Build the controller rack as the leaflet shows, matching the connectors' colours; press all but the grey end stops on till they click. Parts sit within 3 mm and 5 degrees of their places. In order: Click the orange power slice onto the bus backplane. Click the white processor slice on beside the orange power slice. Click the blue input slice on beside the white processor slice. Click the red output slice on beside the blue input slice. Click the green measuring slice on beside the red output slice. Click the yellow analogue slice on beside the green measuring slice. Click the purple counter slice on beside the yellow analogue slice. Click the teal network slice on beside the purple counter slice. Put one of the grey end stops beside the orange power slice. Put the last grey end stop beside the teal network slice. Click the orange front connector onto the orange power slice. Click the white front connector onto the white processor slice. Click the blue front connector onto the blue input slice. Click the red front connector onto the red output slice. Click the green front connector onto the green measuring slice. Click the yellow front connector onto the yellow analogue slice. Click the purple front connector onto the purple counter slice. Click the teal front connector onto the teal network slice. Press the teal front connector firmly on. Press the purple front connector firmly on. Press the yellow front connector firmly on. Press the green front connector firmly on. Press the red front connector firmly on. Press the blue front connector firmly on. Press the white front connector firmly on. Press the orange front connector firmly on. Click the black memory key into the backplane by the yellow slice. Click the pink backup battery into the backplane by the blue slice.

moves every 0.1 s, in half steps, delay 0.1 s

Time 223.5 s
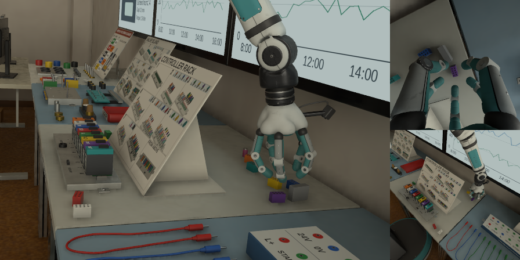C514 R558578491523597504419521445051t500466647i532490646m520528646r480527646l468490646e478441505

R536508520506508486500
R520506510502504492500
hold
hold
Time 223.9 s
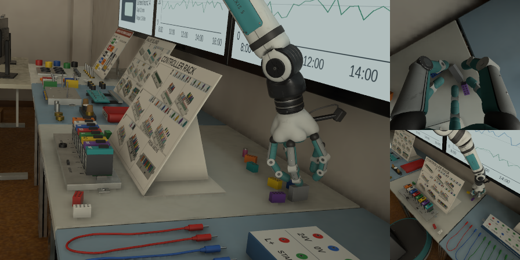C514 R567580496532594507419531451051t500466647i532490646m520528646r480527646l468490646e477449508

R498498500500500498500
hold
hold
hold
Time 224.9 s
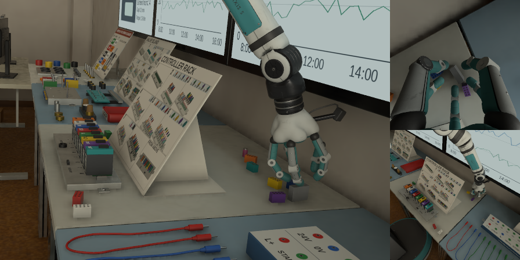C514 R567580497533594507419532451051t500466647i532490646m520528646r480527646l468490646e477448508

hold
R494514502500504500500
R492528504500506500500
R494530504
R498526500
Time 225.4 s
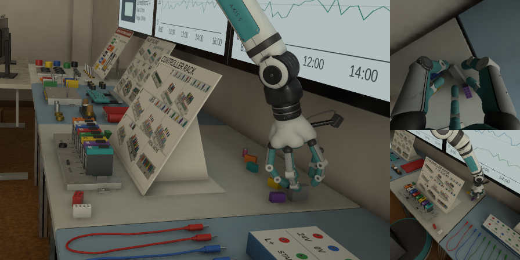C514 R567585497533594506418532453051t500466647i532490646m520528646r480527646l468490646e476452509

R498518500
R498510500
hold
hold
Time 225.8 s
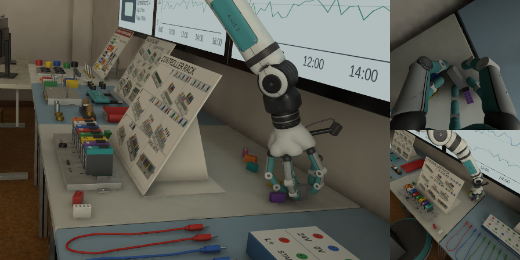C514 R567589497533594506418532453051t500466647i532490646m520528646r480527646l468490646e474458509

hold
Rt500502500i499500500m499499500r501499500l500500501
Rt500505500i496501500m497496500r503497500l504501500
Rl504501500
Rt500505500i496501500m497496500r503497500l505501500
Rt500505500i496501500m497496500r502496500l504501500
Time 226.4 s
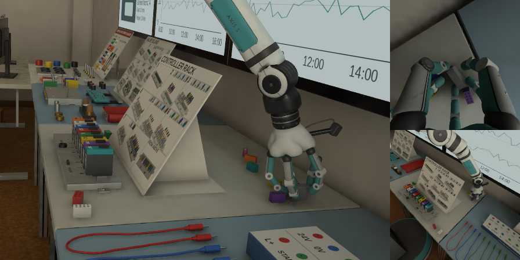C514 R567589497533594506418532453045t500470647i530490646m518525647r482525646l471490646e474459509

Rt500505500i496501500m497496500r502496500l504501500
Rt500505500i496501500m497496500r502496500l504502500
Rt500505500i496501500m497496500r503496500l504502500
Rt500500499i496501500m499498500l504502500
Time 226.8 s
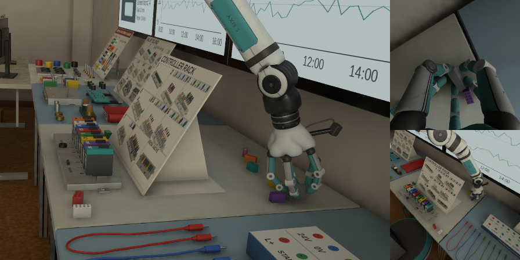C514 R567589497533594506418532453035t500475647i526492646m515521647r484521646l475492646e474459509

Rt500499500i496501501m500500499r500501500l505501500
Ri496501500m500500499l505501500
Ri496502500l505501500
Ri495502500l505502500
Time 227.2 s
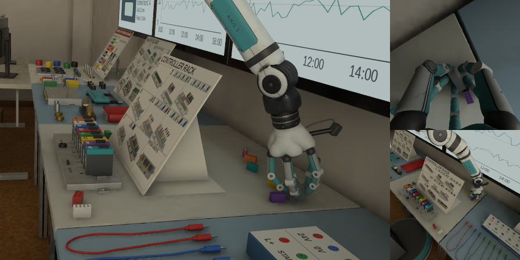C514 R567589497533594506418532453034t500475647i522493647m515520647r484521647l480493647e474459509

Ri495502500l505502500
Ri495502500l505502500
Ri494502500l505502500
Ri495502500l506502500
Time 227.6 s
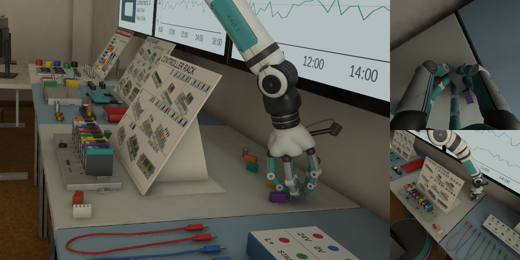C514 R567589497533594506418532453035t500475647i516495647m515520647r484521647l485495647e474459509

Rt500504498i495501497m497497498r503496498l505501497
Rt500509496i489503492m493491495r507491495l511503492
Rt500513494i483505488m489486492r511485492l517505488
Ri482505489m489486492r511487492l518505488
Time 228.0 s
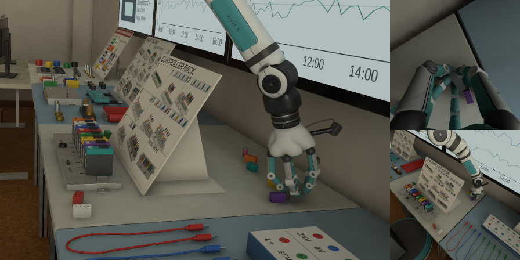C514 R567589497533594506418532453031t500478646i515496647m514519646r485519646l487496647e474459509

R498492500i482503490m490490493r510491494l518503489
R498484500i482501490m490493494r510495495l519501489
R498472500i482500490m489493494l519500489
R498466500
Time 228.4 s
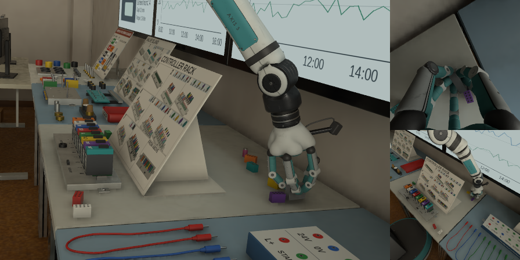C514 R567588497533594506418532453022t500481645i514499646m514514644r486514644l487499646e475457509

R498476500i483499490r511496495l518499489
hold
R496498502i483499490m488494493l519498489
hold
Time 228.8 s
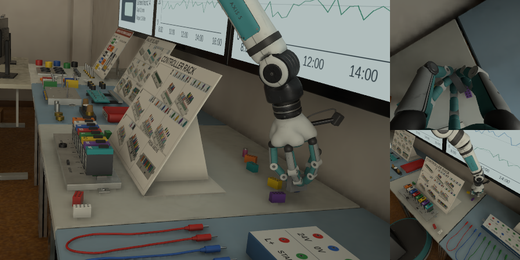C514 R567583497533594506418532453022t500481645i514498645m514514644r487514644l487498646e476451508

R496496500i482498491l518497490
R494484498500498502500m487495494r512497495
R490474494498492504500
R480476484492478508500i482497490l519496490
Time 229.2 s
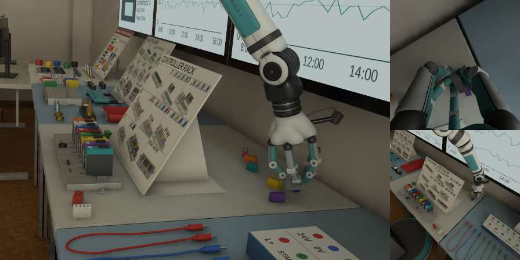C514 R566581497532594507418531452022t500481645i514498646m513514644r487514644l487498646e477449508

R466486476486462514500
R456492467482448520500r513498495
R447494459478438522500
R443494455480430520500t500509495i482496490m486496494r513499495l519495489
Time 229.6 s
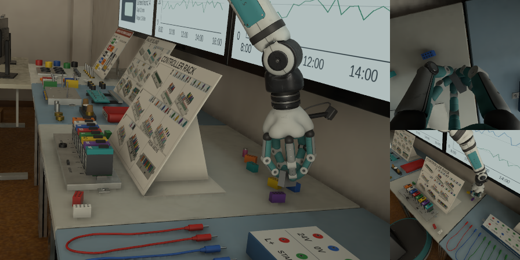C514 R558579491519598504436516425023t500481645i514497646m513514644r487514644l487497646e477444506

R441496455484428518500
R439498455488428516500
R441496455492426514500i481495490m485497494r514500496l519494489
R439496453496424512500
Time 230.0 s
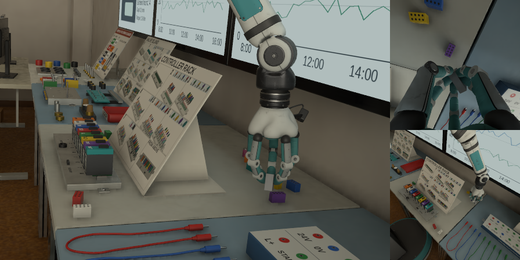C514 R545579480506600499485500401023t500481645i514497646m513514644r487514644l488497646e477440502

R437498453500426510500
R439496455502426510500
R437498457502424508500
R437498457504424506500i481495490m484497494r515500495l520493489
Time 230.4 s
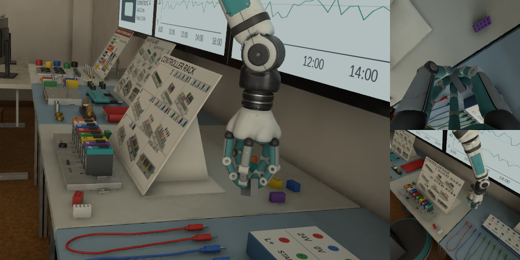C514 R532579470499600501541501409023t500481645i514497646m513514644r487514644l487497646e475436494

R436498461506424508500
R432498469508424508500
R430498479508426510500
R426500493504426512500
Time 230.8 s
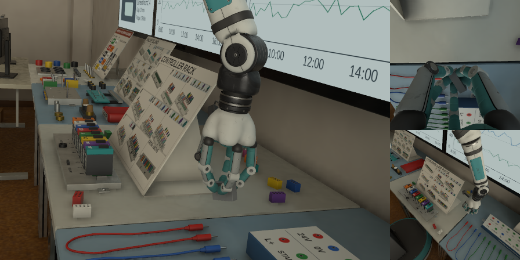C514 R517579462492600504584508446023t500481645i514497646m513514644r487514644l488496646e471432487

R422502507502426516500
R422504515502428520500
R424506519504434522500
R434512519508444522500
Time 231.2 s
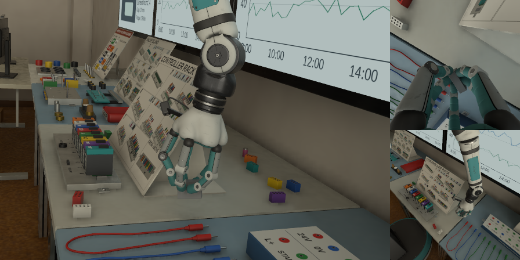C514 R500580463479598498598521499023t500481645i514497646m513514644r487514644l488496646e471428486

R448518517508456520500
R464522512508470514500
R478520508506484508500
R488512504502494504500
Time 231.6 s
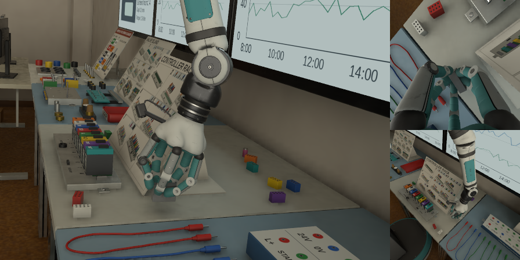C514 R490584466468595496590532529023t500481645i514497646m513514644r487514644l488496646e472432487

hold
R498498500500500500500
hold
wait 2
R500502504498500498500
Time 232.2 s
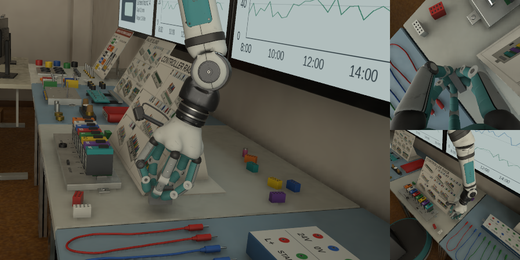C514 R489585466467594496589533530023t500481645i514497646m513514644r487514644l488496646e472434487

R500508506494500498500
R500510504
R498510502
R498508500
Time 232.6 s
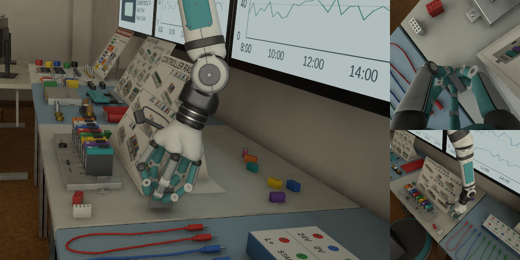C514 R489587466467594494590533530023t500481645i514497646m513514644r487514644l488496646e472435489

R498504500m483497493
R498502500
hold
hold
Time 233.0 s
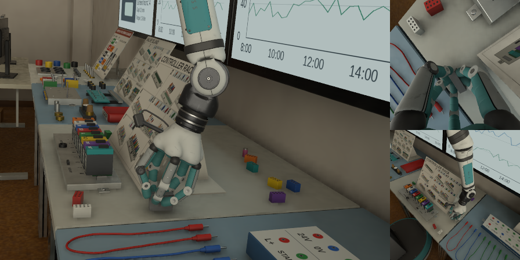C514 R489589466467594494590533530023t500481645i514497646m513514644r486514644l487496646e472437489

hold
Rt500505497i491500496m494497497r505498498l510499495
Rt500499500i499500500m500499500r500499500l501500500
Ri501500500m500501500r500501500l499500500
Rm500501500r500502500
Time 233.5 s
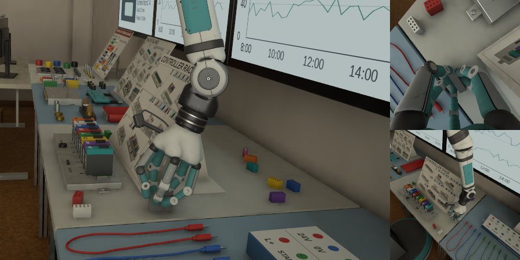C514 R489589466467594494590533530024t500479645i515497646m514514645r485513644l486497647e472437489

Rt500500499m500502500l500499500
Rt500499500i501499500r500502500l499498500
Rt500495500i505497499m502505500r498506500l495497499
Rt500490501i514493500m505511501r495512501l487494499
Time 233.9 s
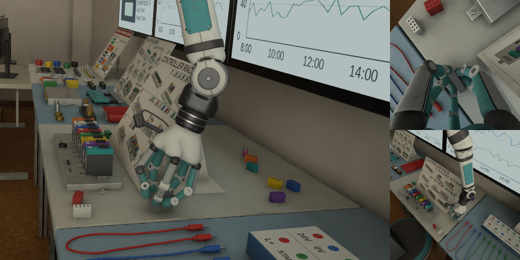C514 R489589466467594494590533530027t500478645i516497646m515515645r485515644l485496647e472437489

Rt500487501i517493500m508517501r492517502l482493500
Ri514494501m505511501r494511502
Rt500495501m502505501r498505501l491497501
Rm500500501r501500501
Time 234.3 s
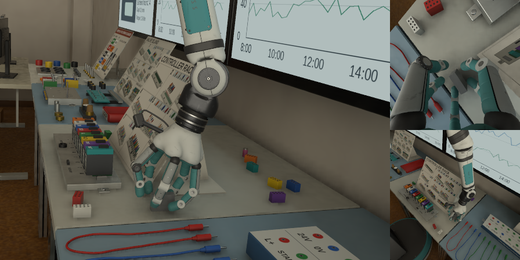C514 R489589466467594494590533530056t500465646i532490646m521529646r478530646l469490646e472437489

R498496502r502499500
R498490502m499499500
R498488500
Rr500499500
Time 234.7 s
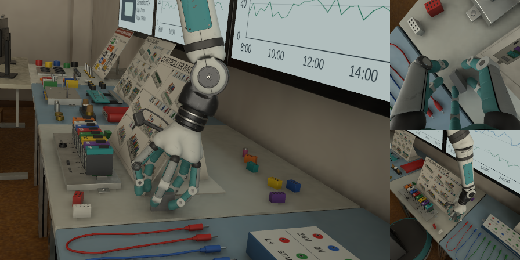C514 R489588467467594494590533530055t500465647i533489646m521529647r479529646l467489646e472436489

hold
hold
R498480502
R500462500t500498500i502499500m501501500r499502500l498499500
R500456498502494498500t500495500i505498500m503504500r497505500l494498500
